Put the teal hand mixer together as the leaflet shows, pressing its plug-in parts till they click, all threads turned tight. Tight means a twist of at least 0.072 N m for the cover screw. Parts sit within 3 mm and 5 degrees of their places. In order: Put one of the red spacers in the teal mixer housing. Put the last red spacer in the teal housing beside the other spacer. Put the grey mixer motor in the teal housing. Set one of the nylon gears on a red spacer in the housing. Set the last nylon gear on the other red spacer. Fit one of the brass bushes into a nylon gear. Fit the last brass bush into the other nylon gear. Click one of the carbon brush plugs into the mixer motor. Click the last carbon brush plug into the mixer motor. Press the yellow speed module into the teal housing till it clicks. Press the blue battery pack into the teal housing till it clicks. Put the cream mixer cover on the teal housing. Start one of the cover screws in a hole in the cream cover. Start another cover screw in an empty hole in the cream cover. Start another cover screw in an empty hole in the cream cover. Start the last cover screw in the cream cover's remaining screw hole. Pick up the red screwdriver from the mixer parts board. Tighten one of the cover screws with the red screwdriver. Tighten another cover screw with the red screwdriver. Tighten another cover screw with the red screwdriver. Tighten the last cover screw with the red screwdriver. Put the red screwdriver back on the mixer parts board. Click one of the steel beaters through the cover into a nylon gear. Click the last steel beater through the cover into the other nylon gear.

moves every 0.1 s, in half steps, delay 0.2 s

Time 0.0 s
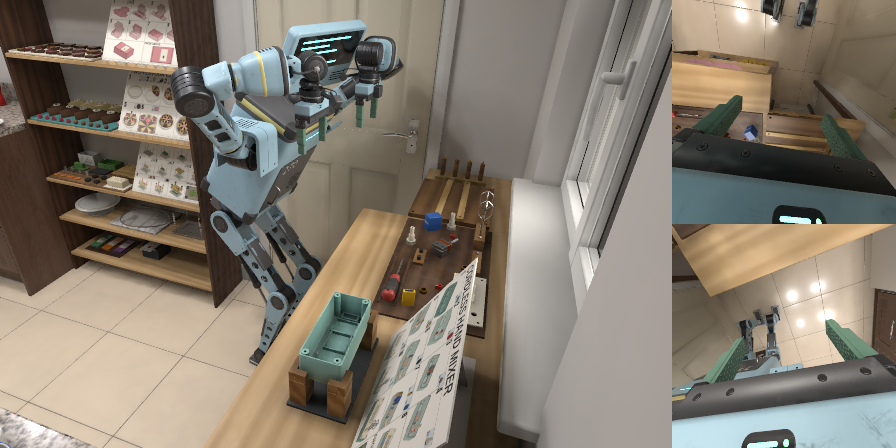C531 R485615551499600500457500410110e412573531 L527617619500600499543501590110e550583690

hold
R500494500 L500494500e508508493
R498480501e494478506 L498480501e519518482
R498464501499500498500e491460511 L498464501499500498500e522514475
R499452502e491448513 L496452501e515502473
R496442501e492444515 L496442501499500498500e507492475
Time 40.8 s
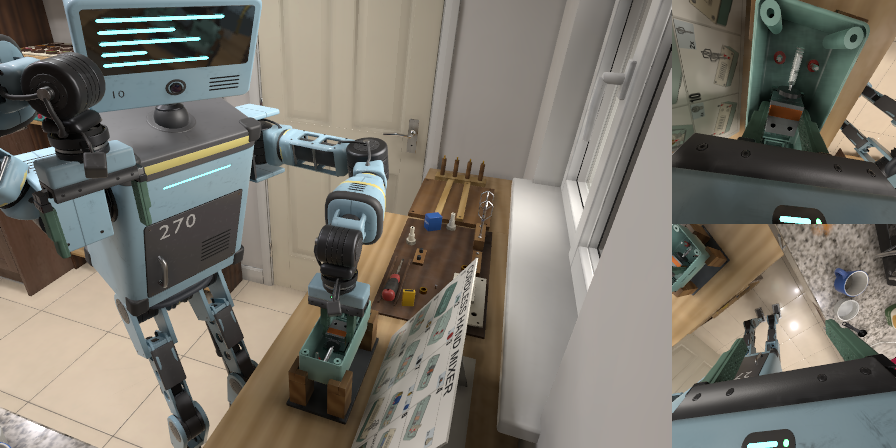C531 R417591389499600500435500424110e341543395 L503667419500600500406500534040e520603494

L497498503
L496500501
L498500499
hold
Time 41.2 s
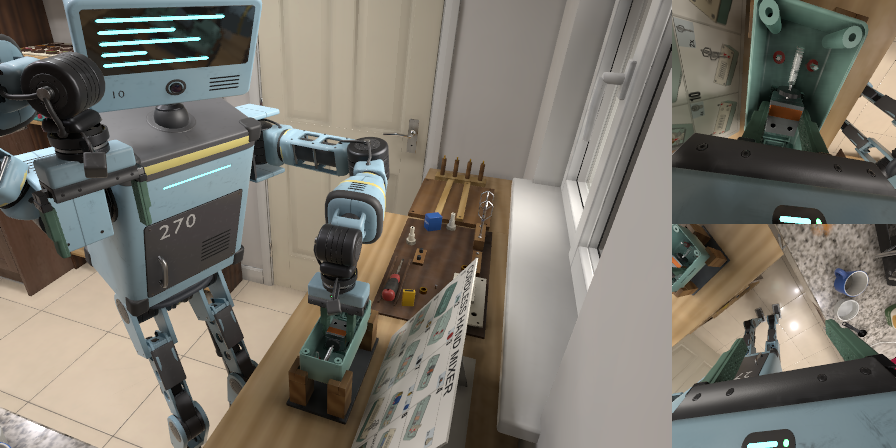C531 R417591389499600500435500424110e341543395 L503667419501600499406501534040e520602494

hold
hold
L500504500
L499510502
L499510502
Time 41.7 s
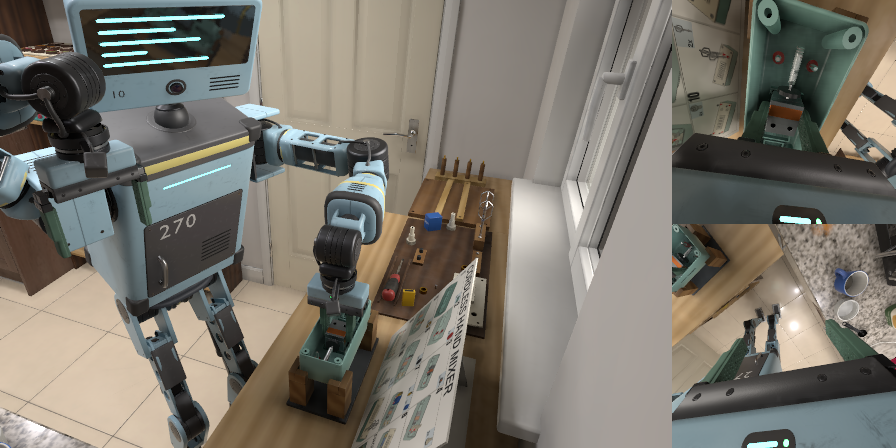C531 R417591389499600500435500424110e341543395 L503667419501600500406501534040e520603494

hold
hold
L500502500500500500510
L500498500500500500505
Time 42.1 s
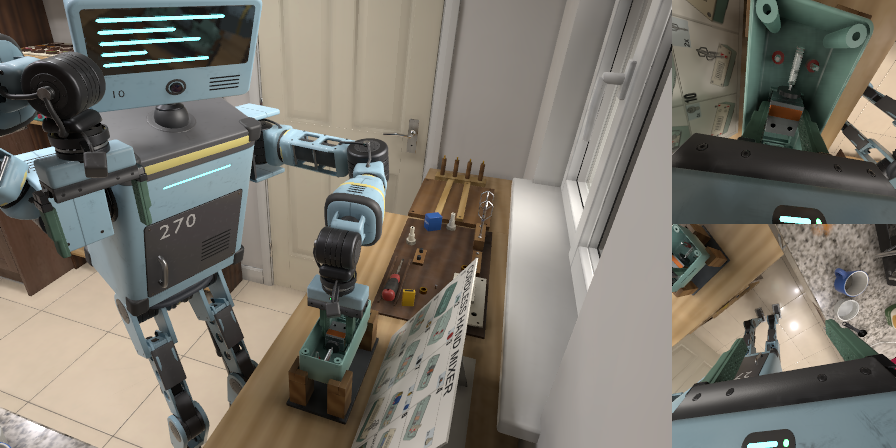C531 R417591389499600500435500424110e341543395 L503668419501600499406501534040e520603494

L501482502
L500464500
L500448500
L504442505502498499500
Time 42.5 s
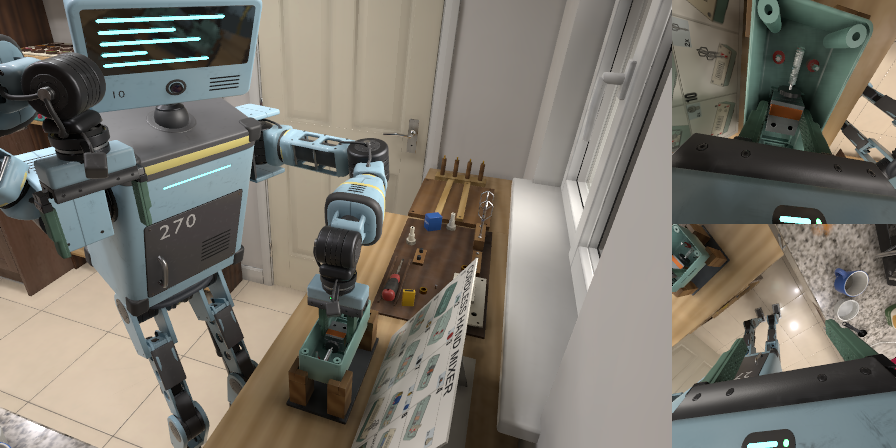C531 R417591389499600500435500424110e341543395 L503668420500600499406501534045e520603494

L518450526502496499500
L539468551501492502500
L554486575501490502500
L565496589500488500487
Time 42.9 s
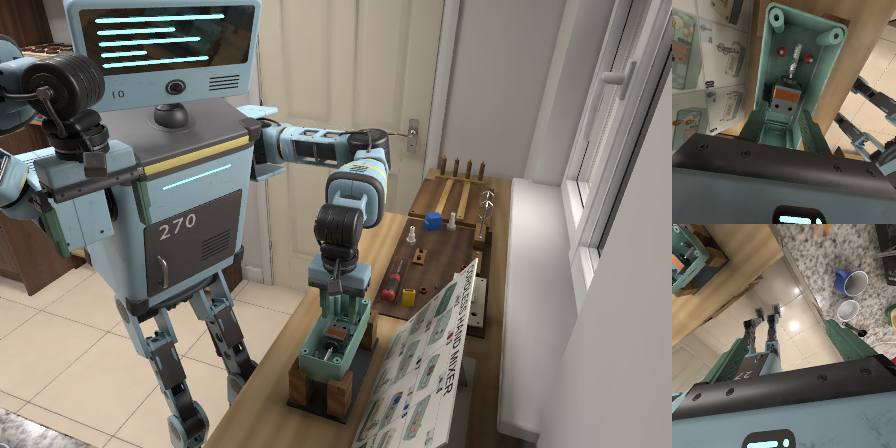C531 R417591389499600500435500424110e341543395 L505656422501600500405501532045e521597497

L569502594500488500500e533496601
L569506596500488500500e527498601
L567510595500488500500e520504599
L567516595502486501500
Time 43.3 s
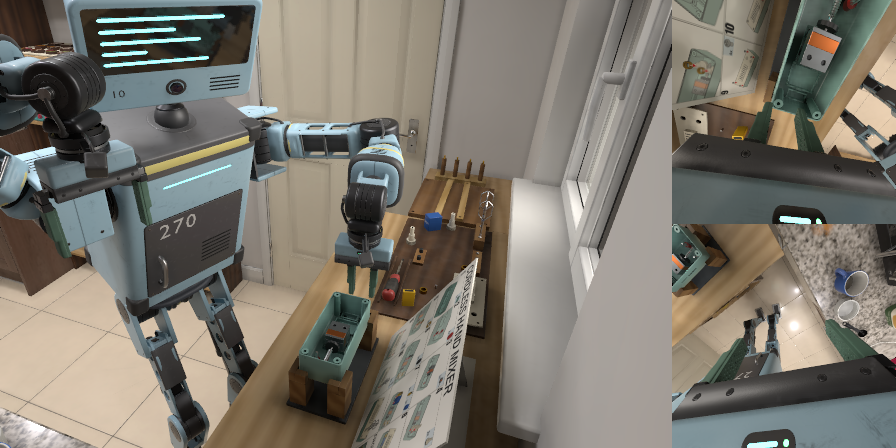C531 R417591389499600500435500424110e341543395 L518654440500600499403501524032e529596517

L569514594502486499500
L569516596502488499500
L567516597500488500500
L569518594500488500500
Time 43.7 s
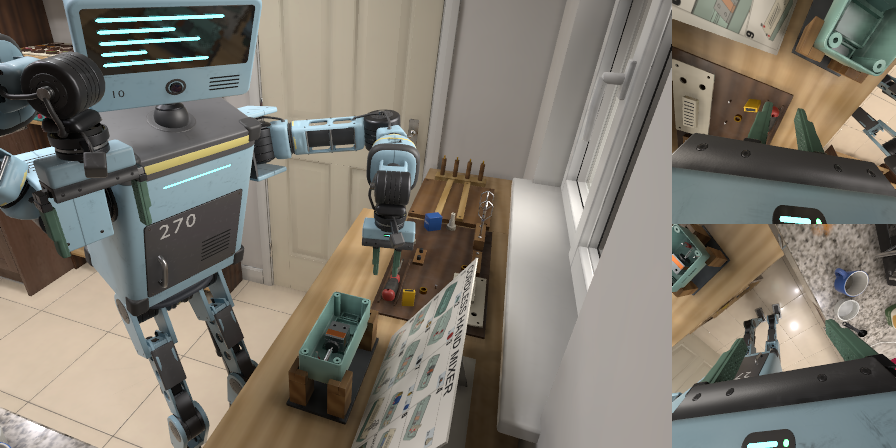C531 R417591389499600500435500424110e341543395 L531656458500600500401500516032e532598538

L568520592500488500500e486508577
L569520594502486499500
L567520595502486499500
L566524593500488500500
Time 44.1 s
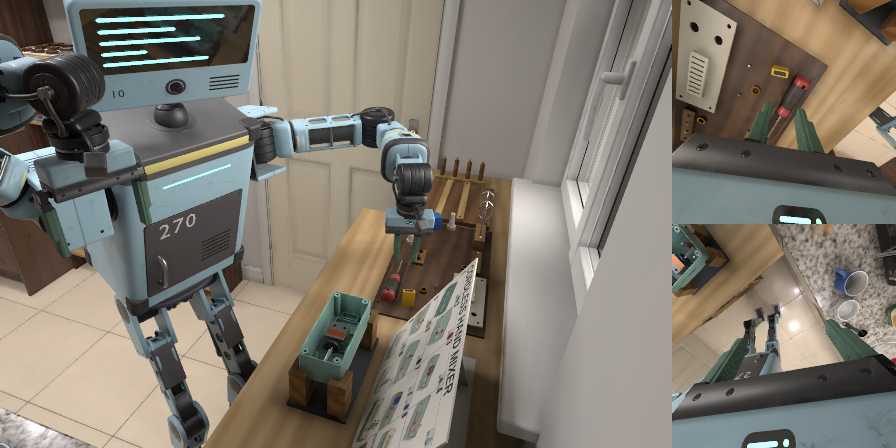C531 R417591389499600500435500424110e341543395 L545660480500600499400500507032e530601558

L565524589500488500500
L559524584500488500500
L548522567500492500500
L532520544502494499500
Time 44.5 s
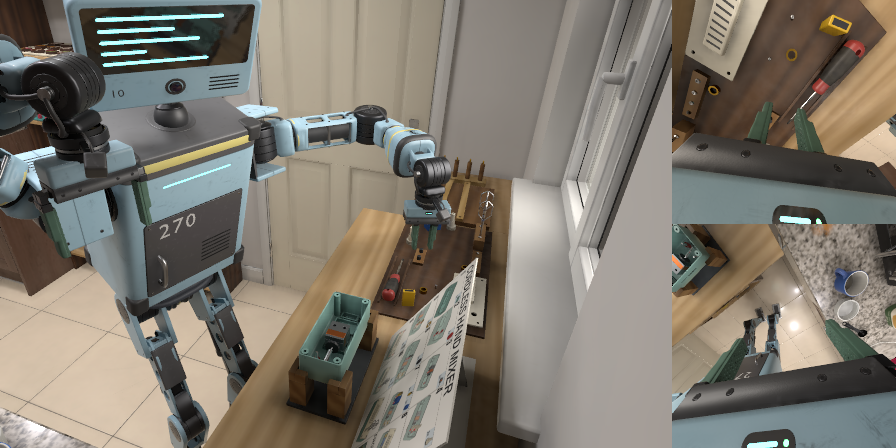C531 R417591389499600500435500424110e341543395 L562666503500600500400500495032e526604571

L517512522
hold
hold
hold
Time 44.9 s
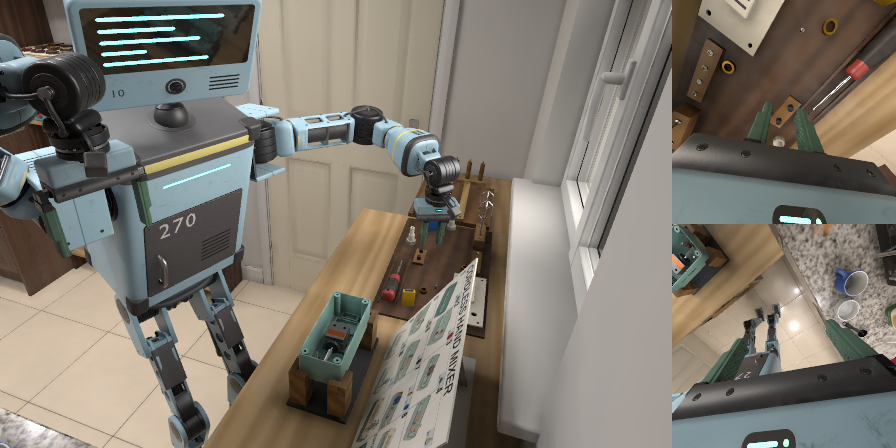C531 R417591389499600500435500424110e341543395 L569670513500600500400500490032e524606575

B500500505
B501498518
B503496535
B505495551
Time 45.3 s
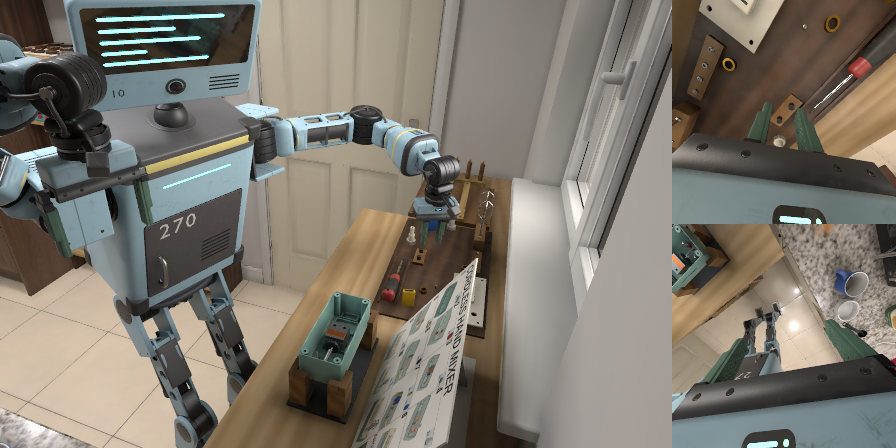C531 R417591389499600500435500424110e341543395 L569670514500600500401500490032e523606576

B505494559
B505494560
B504495553
B503496540
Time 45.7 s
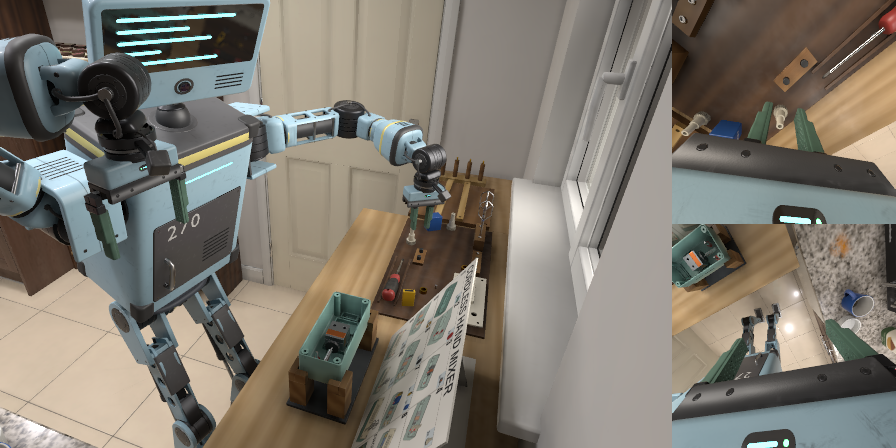C531 R432591389499600500446500416110e356543385 L565670535500600501403500476032e511606589

B502498522
hold
hold
hold
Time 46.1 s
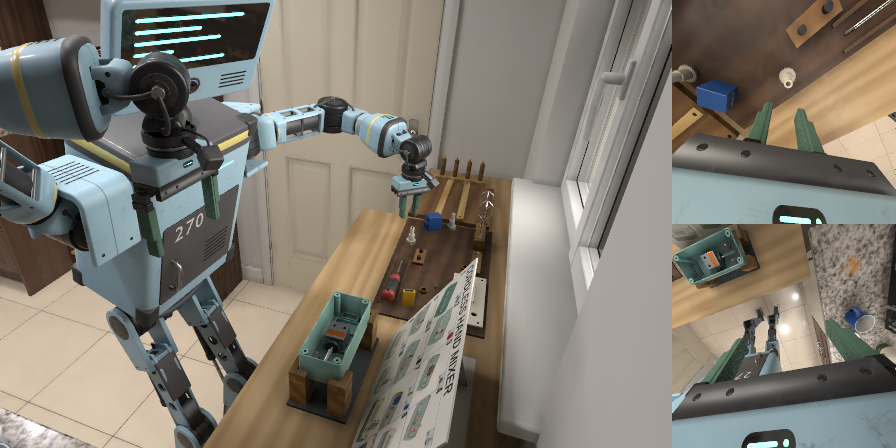C531 R445591392499600500457500410110e370543378 L559670553500600500407500464032e498606600

hold
hold
hold
L508520479
L515538460500502500500
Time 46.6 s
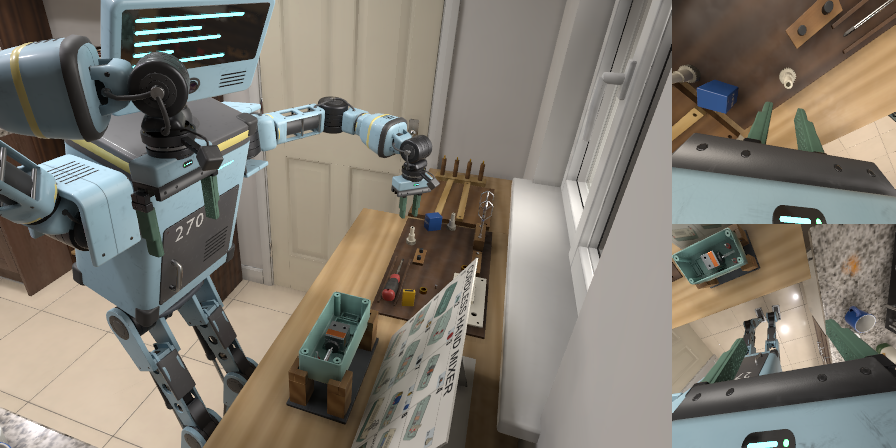C531 R445591392499600500457500410110e370543378 L559670552500600500407500465032e499606600

L514540462
L510534478
L505528490
L499524498
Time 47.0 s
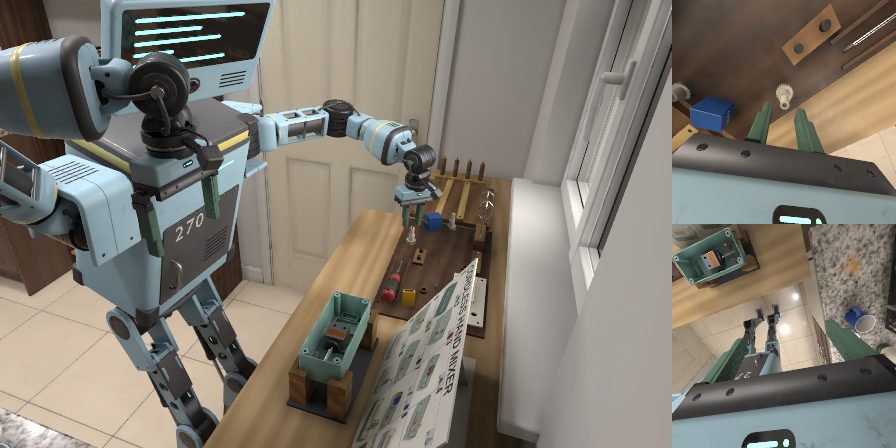C531 R445591392499600500457500410110e370543378 L561676546500600501406500465032e503608595

hold
L500504500
hold
L500500500498500501468
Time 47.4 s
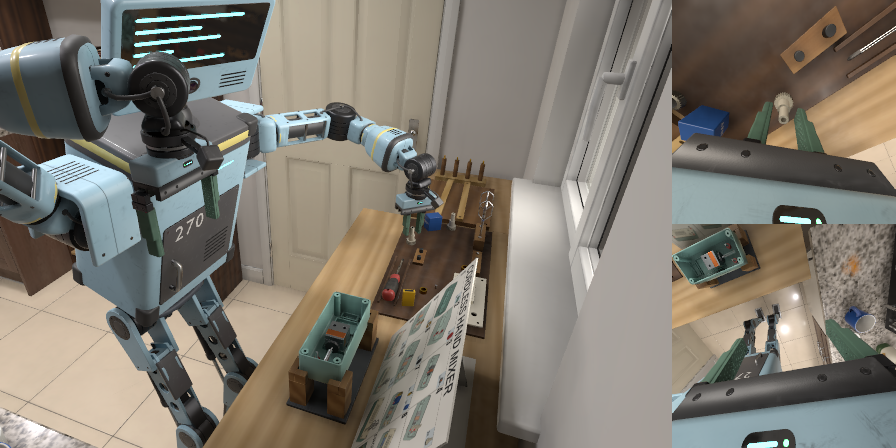C531 R445591392499600500457500410110e370543378 L562681545500600501406500465032e504609593

hold
L500500500500500500500
hold
hold
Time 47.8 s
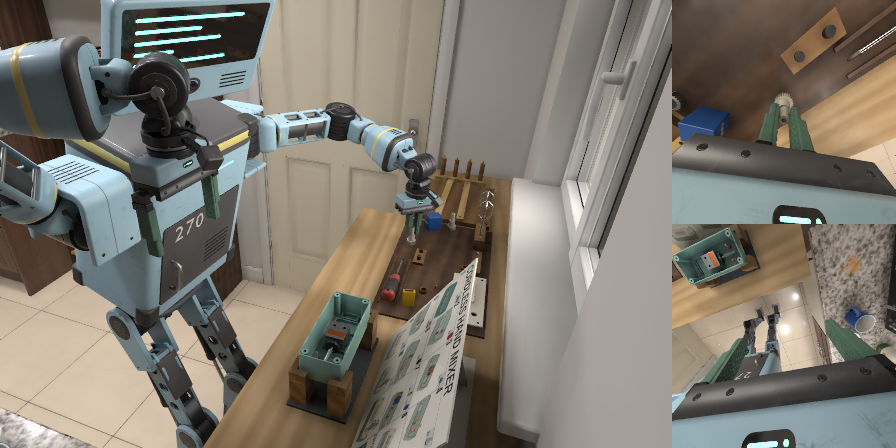C531 R445591392499600500457500410110e370543378 L562681545500600500406500465012e504609593

hold
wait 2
L499484496500498500500
L496468489500496500500
L488454460500490500500
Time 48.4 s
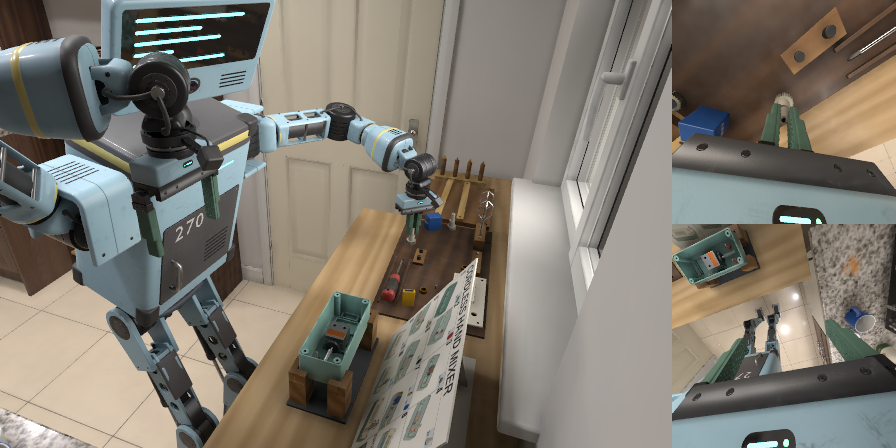C531 R445591392499600500457500410110e370543378 L562681545500600500406500465011e504609593

L477450432500484500500
L468452409500480500500e524478463
L466454397500478500500
L465458392500478500500
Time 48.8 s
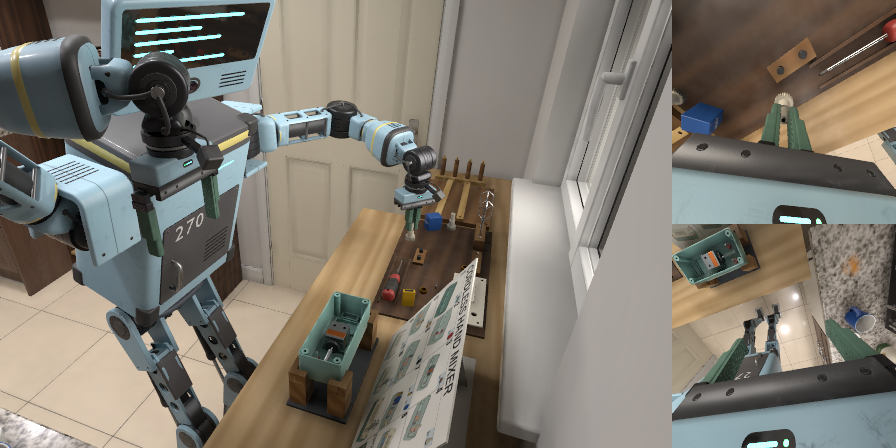C531 R445591392499600500457500410110e370543378 L558671534500600500410500457011e505607591

L462462390500478500500
L462466390500478500500
L462468390500478500500
L462468390500478500500e525478417
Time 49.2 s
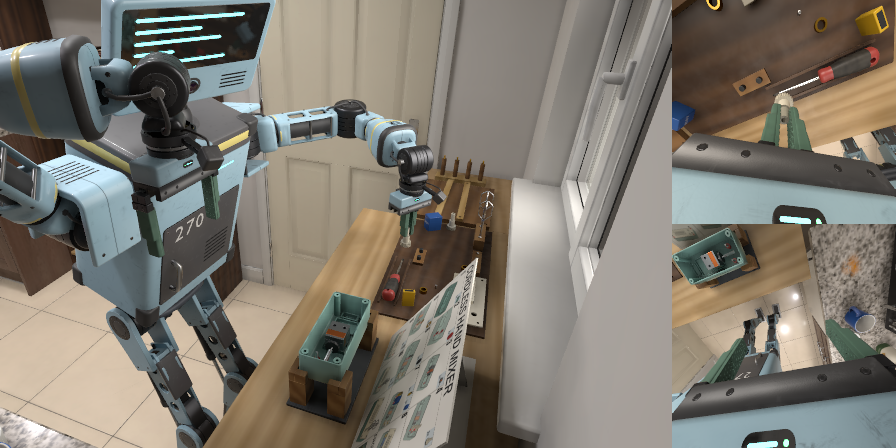C531 R445591392499600500457500410110e370543378 L550662510501600500418500442011e512603580

L462468388500478500500e521474412
L464470388500478500500e516478407
L462472388500478500500
L464470388498478499500
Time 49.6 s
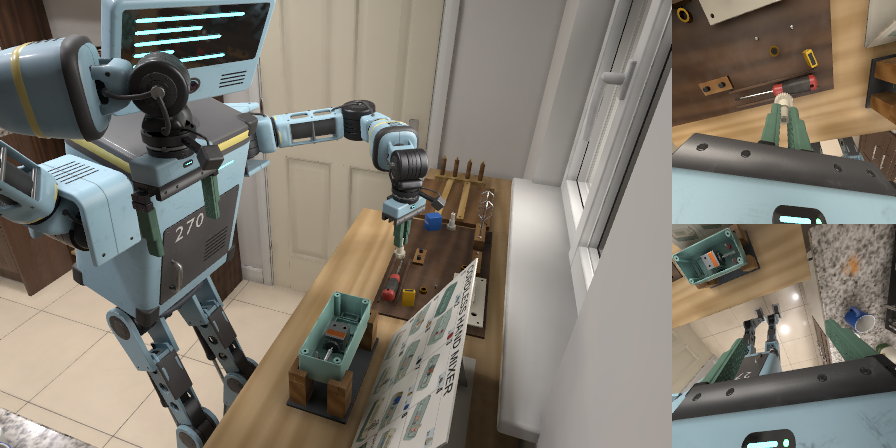C531 R445591392499600500457500410110e370543378 L543655489500600500428501431011e518598562

L462476388498478501500
L462474388500478500500
L462476388500478500500
L462480390499478498500
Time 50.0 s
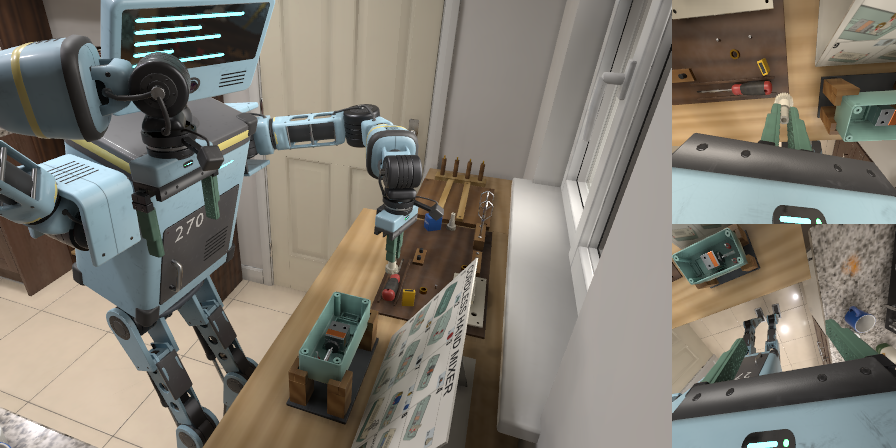C531 R445591392499600500457500410110e370543378 L534649461500600500442500418011e519595540

L464482396499480498500
L472488416499484498500
L481496443498488501500
L491500471498494501500
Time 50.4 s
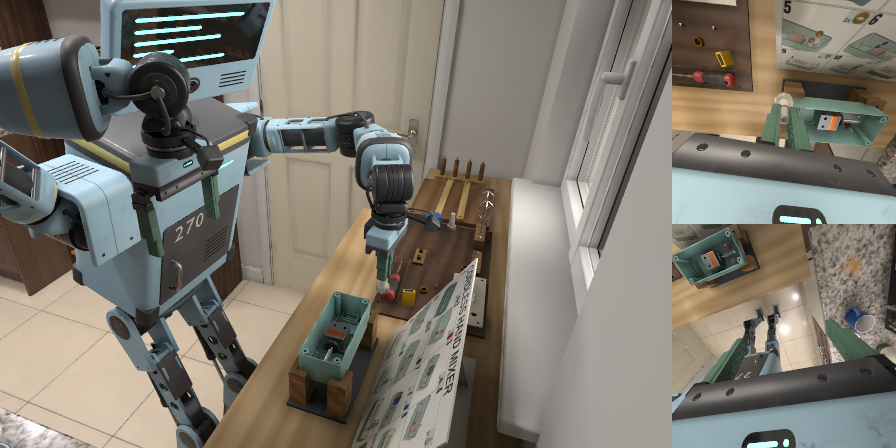C531 R445591392499600500457500410110e370543378 L526644438500600501456501410011e514593516

hold
hold
hold
B500500499
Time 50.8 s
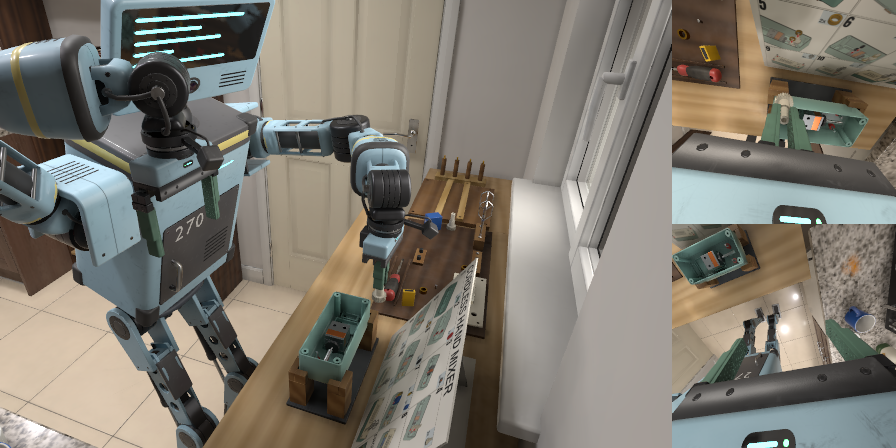C531 R445591392499600500457500410110e370543378 L525644432500600500460500409011e511593508

B500500489
B499500473
B498500456
B498500444
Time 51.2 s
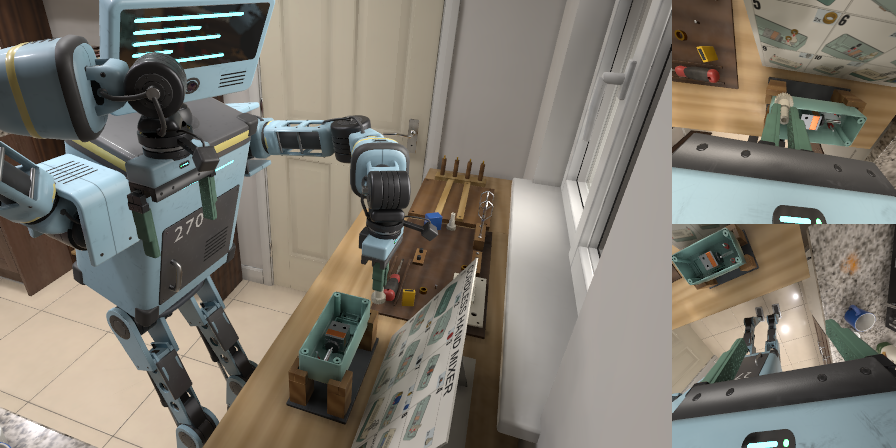C531 R443591391499600500455500411110e368543378 L524644430500600500457500410011e511593507

B498500439
B498500442
B498501451
B499501466
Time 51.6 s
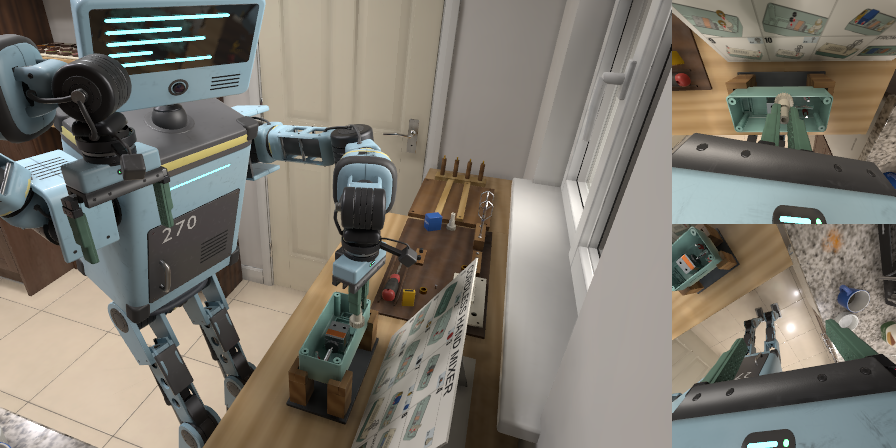C531 R427591386499600500442500418110e350543385 L512644413500600500445500417011e511593490

B500500485
hold
hold
hold
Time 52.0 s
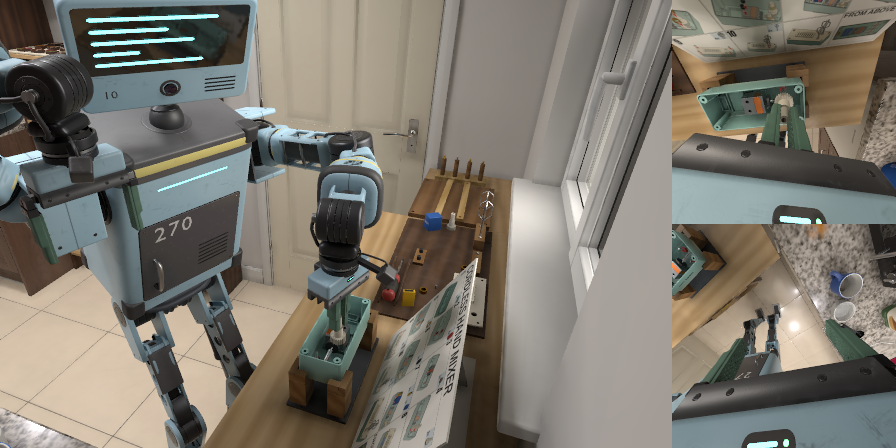C531 R415591385499600500434500425110e339543392 L503644402500600500436500423011e510593479

hold
L497520503
L495542504
L497550503
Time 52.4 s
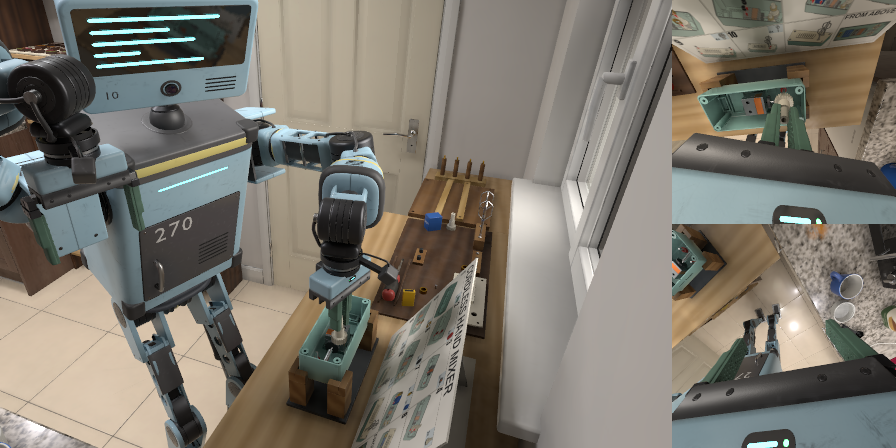C531 R415591385499600500434500425110e339543392 L503645402500600500436500423011e511593479

L498544501
L499534502
L499520502
L500512500
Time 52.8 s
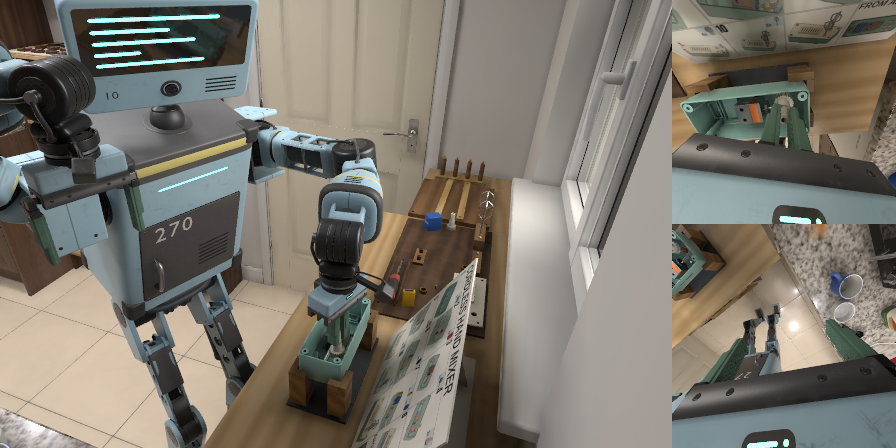C531 R415591385499600500434500425110e339543392 L503655403500600500436500423011e512598479

L500512500
hold
hold
hold
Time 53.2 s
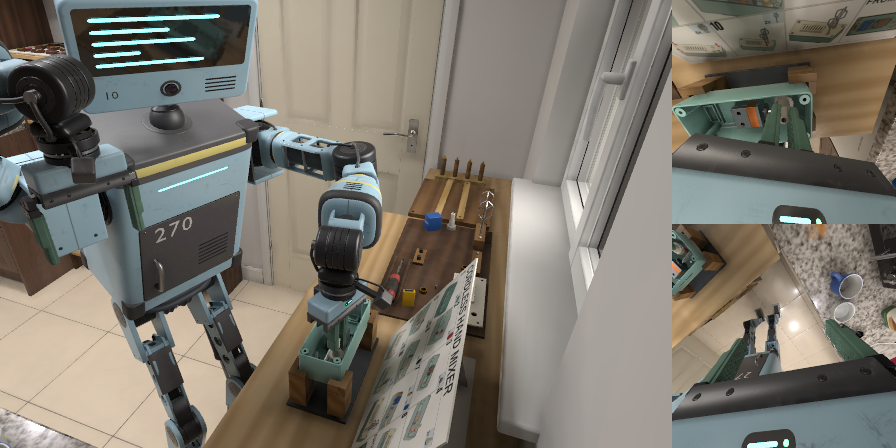C531 R415591385499600500434500425110e339543392 L502658403500600500436500423011e512600479

hold
L500516500
L500528500
L500522500
hold
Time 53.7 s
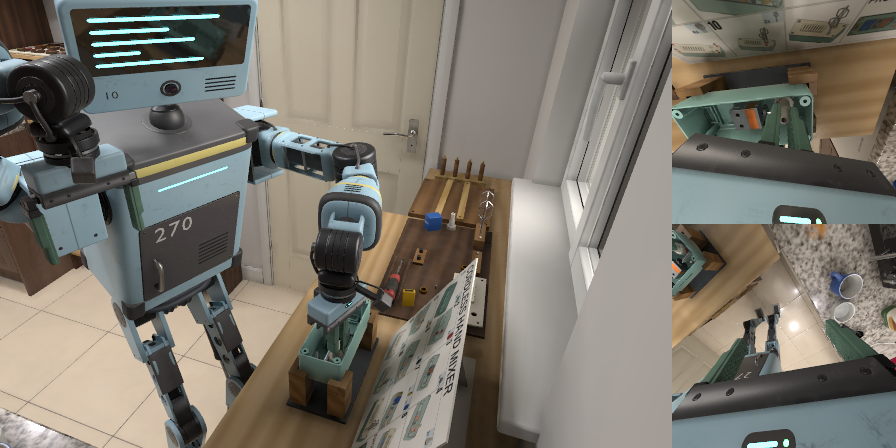C531 R415591385499600500434500425110e339543392 L502660403500600500436500423011e512600480

hold
hold
L500502500500502500510
L500498500500502500508
L500482500
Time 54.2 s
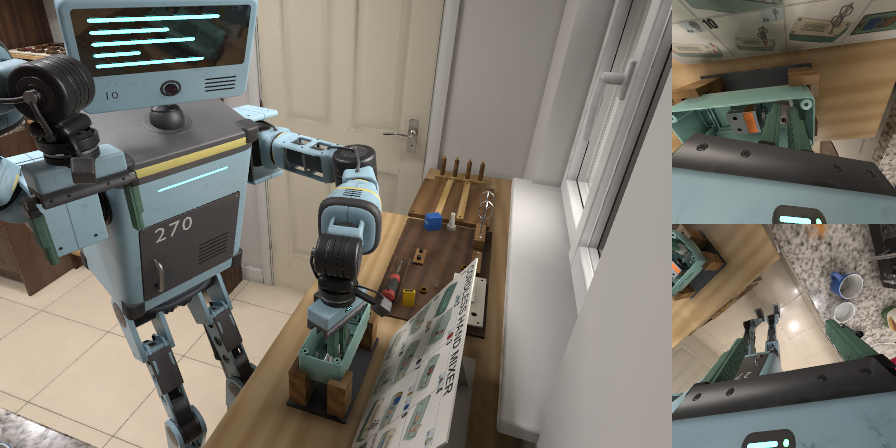C531 R415591385499600500434500425110e339543392 L502661403500600500436500423011e512602479

L500462500
L500442500
L502432501500498500500
L509448516
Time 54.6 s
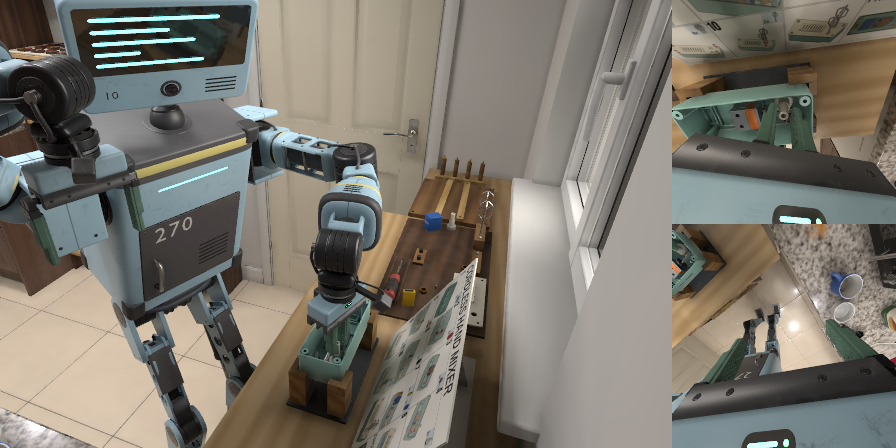C531 R415591385499600500434500425110e339543392 L502659403500600500436500424019e512600480

L521474535500496500513
L536494564500492500500
L550502587500488500500
L555508598501488502500
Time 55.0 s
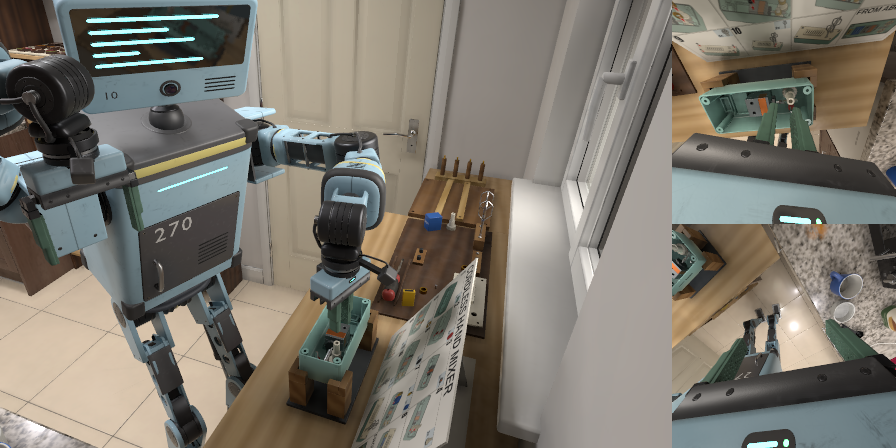C531 R415591385499600500434500425110e339543392 L505647407500600500437500422020e514594483

L556510602502488501500
L556512602502488499500
L556514602500488500500e532502603
L556514602501488502500
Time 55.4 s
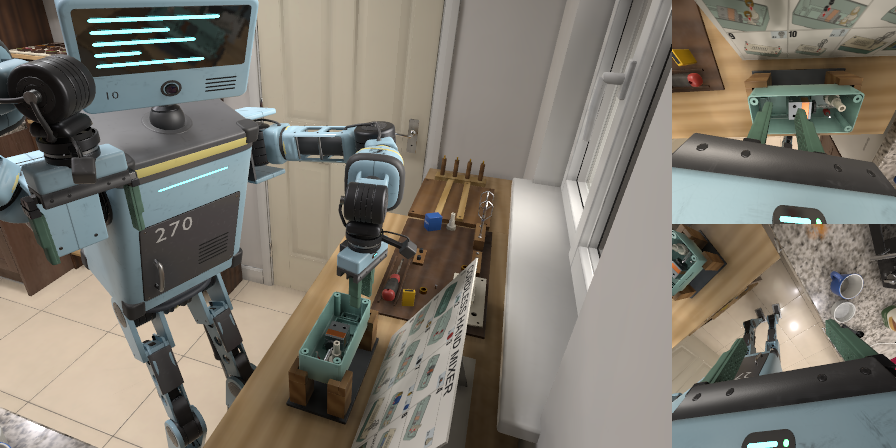C531 R415591385499600500434500425110e339543392 L514648424500600499443499418032e526595504

L556514602502488501500
L556514602502488499500
L556514600500488500500
L556514602500488500500
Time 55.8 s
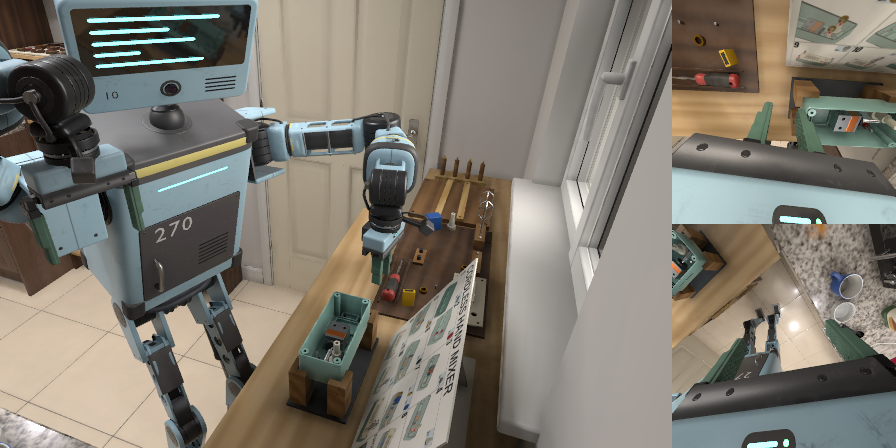C531 R415591385499600500434500425110e339543392 L528651450500600500452500412032e531596527

L556516602502488499500
L556516602502486499500e485506586
L558514601500486500500
L558514599500488500500
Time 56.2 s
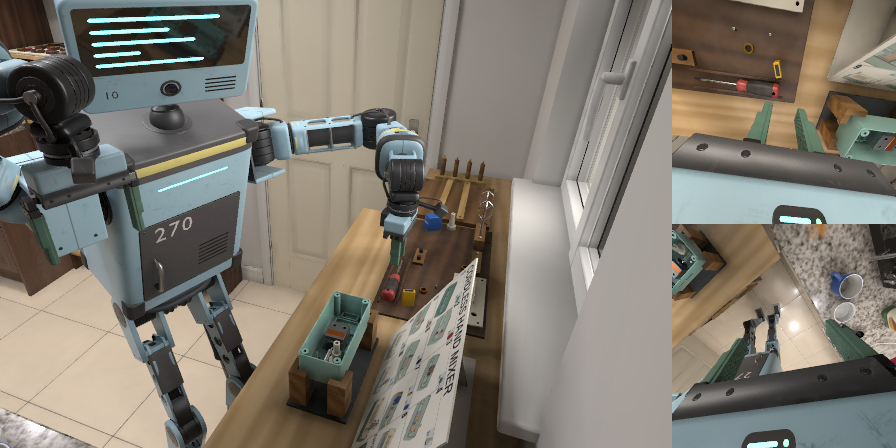C531 R415591385499600500434500425110e339543392 L540654472500600500460500408032e530600549

L556516600501488502500
L556516600500488500500
L556516600502488499500
L556516602502488499500
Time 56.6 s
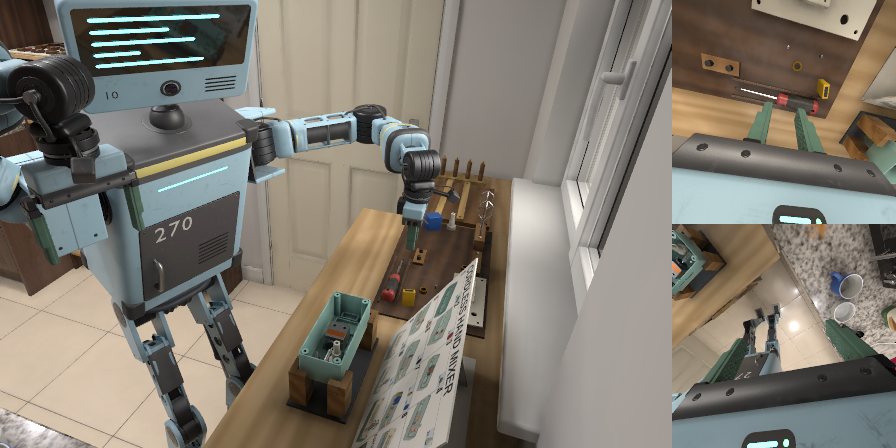C531 R415591385499600500434500425110e339543392 L553658495500600500470499405032e525602567

L556516600500488500500
L558518601500488500500
L558518599500488500500
L556518602502486499500
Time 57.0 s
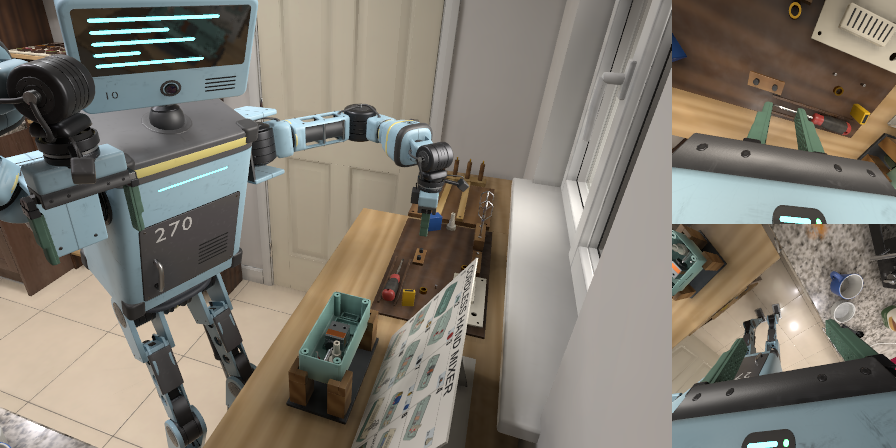C531 R415591385499600500434500425110e339543392 L565661517500600500479500402032e519605579

L556518600501486498500
L556518600499488498500
L556518600500488500500
L555520596502488499500
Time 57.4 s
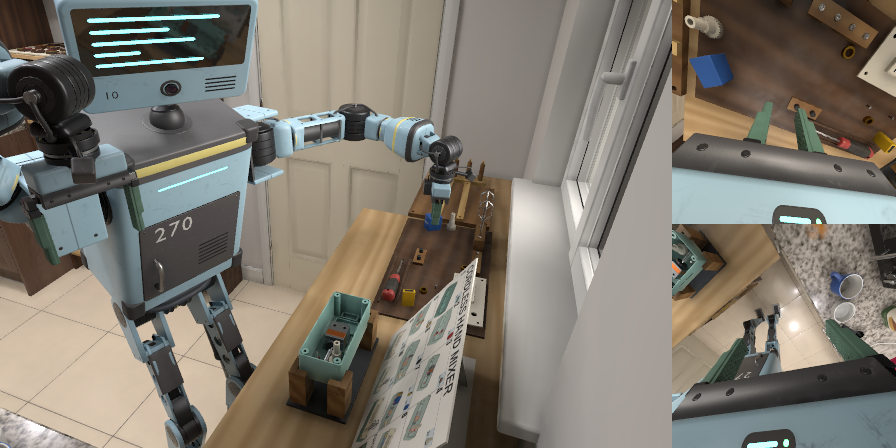C531 R415591385499600500434500425110e339543392 L577665539500600500488500401032e515607584

L552520589502490499500
L541518571499492498500e512498486
L530516549499494498500
L515508523501496498500
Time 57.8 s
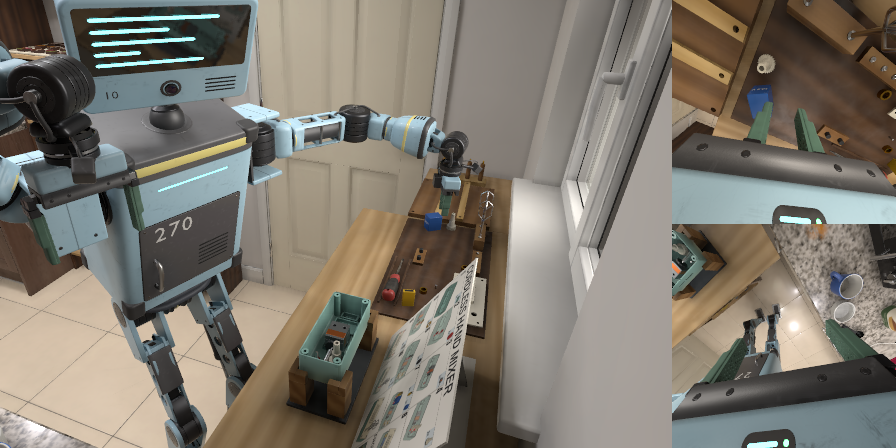C531 R415591385499600500434500425110e339543392 L589670561499600500497500400032e516608583

L504504505502498499500
L500500500
hold
L502502499
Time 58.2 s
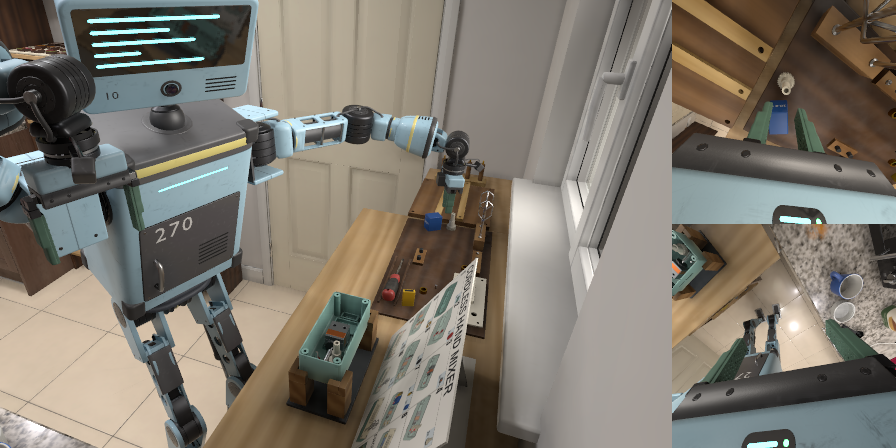C531 R415591385499600500434500425110e339543392 L592672567500600500500500400032e517607581

L519514500
L532528501
L530532501
L520530502
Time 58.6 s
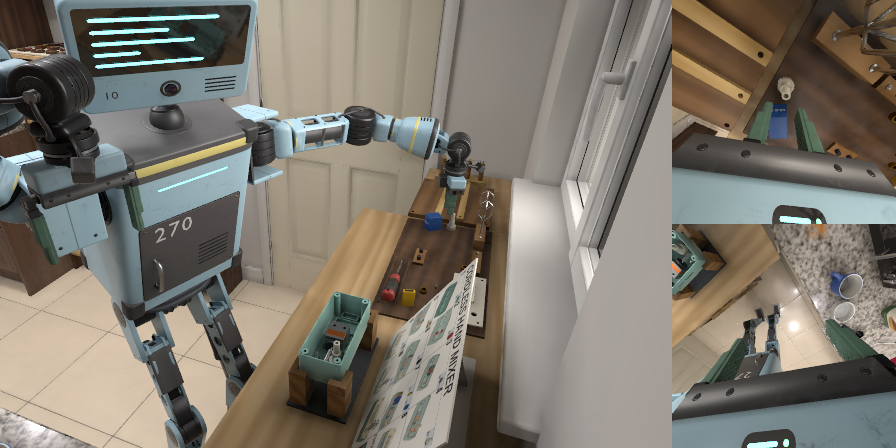C531 R415591385499600500434500425110e339543392 L595674568500600500500500400032e518608579

L509524501
L502518501
hold
hold
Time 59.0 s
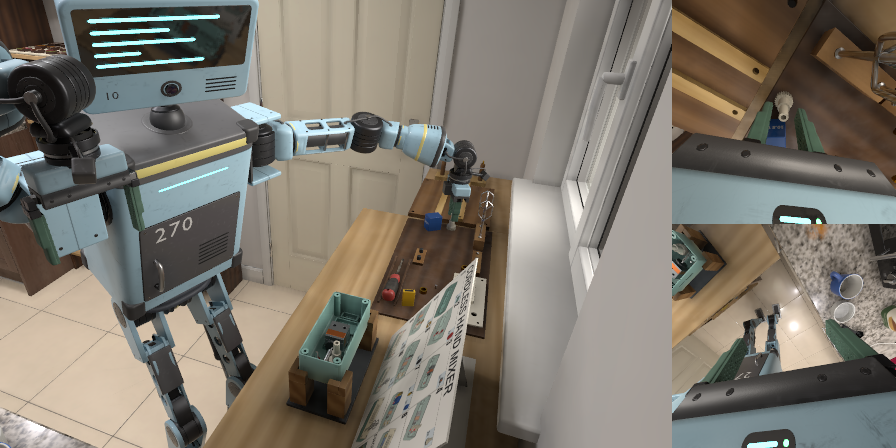C531 R415591385499600500434500425110e339543392 L598680568500600500500500400032e523610572

L500500500
L500500500500500500468
hold
hold
hold
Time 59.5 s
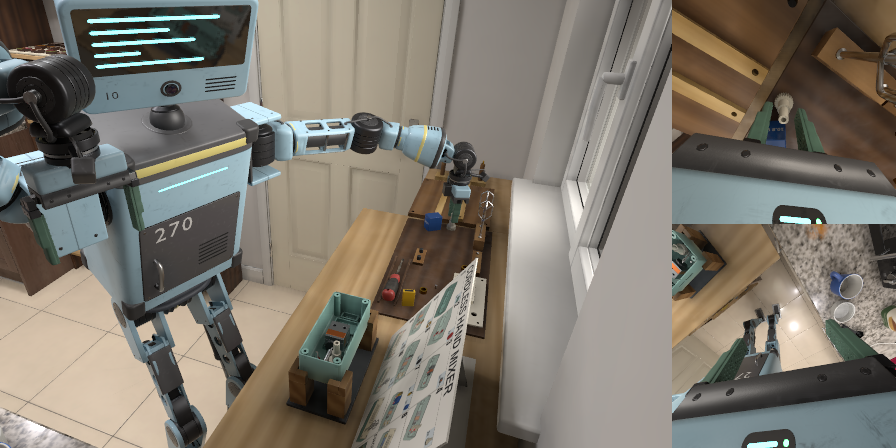C531 R415591385499600500434500425110e339543392 L599681568500600500500500400031e523611571

hold
hold
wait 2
L497486497
L493472490
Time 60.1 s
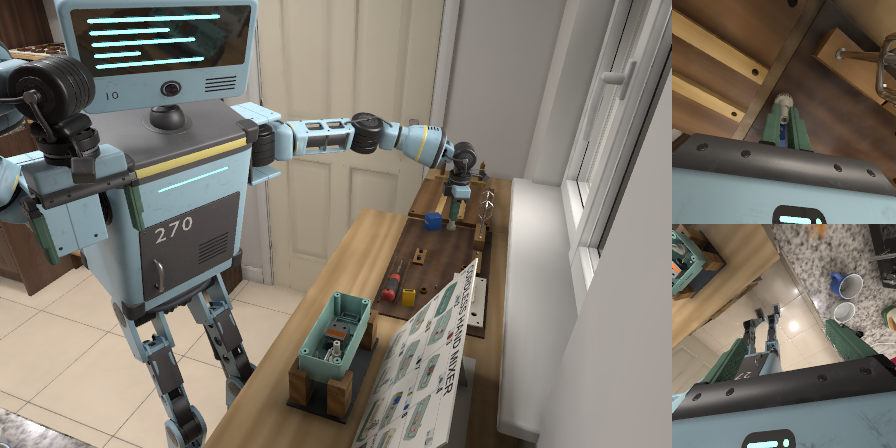C531 R415591385499600500434500425110e339543392 L599681568500600500500500400011e523611571

L481462464
L464458438
L453458416
L448460405
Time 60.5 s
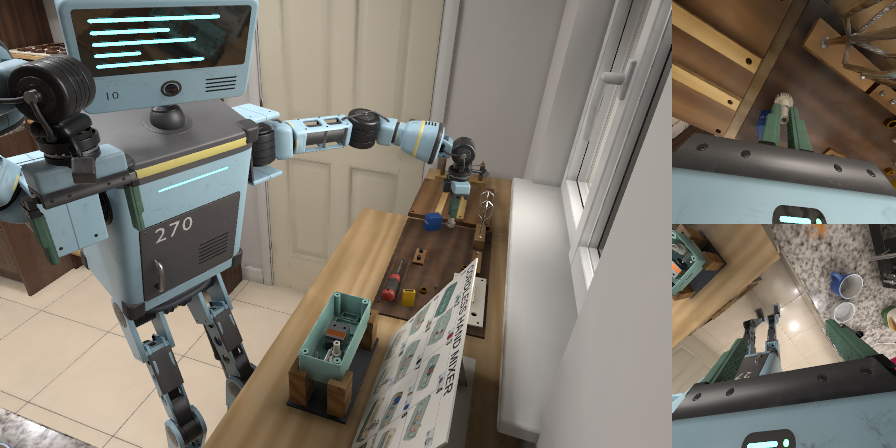C531 R415591385499600500434500425110e339543392 L597676564500600500500500400011e521609575

L446464399
L446468397
L445470396e510486486
L447470395
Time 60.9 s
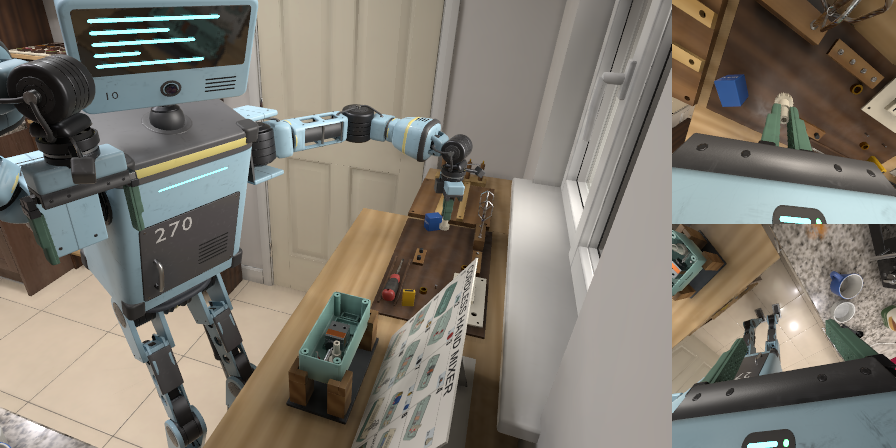C531 R415591385499600500434500425110e339543392 L586667545501600500500500400011e518606580

L447470395
L445472396
L446476397
L445476396
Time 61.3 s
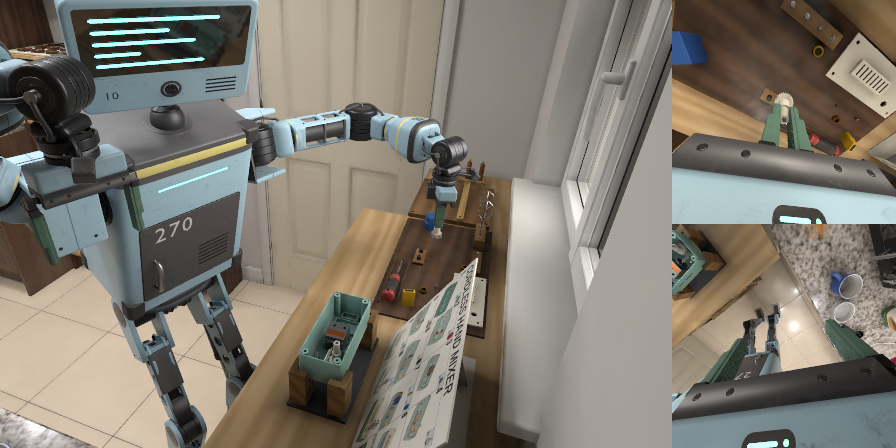C531 R415591385499600500434500425110e339543392 L573659519500600500500500400011e520604577

L443476396
L443476396500500500500e523480439
L444478398e521476433
L444478398
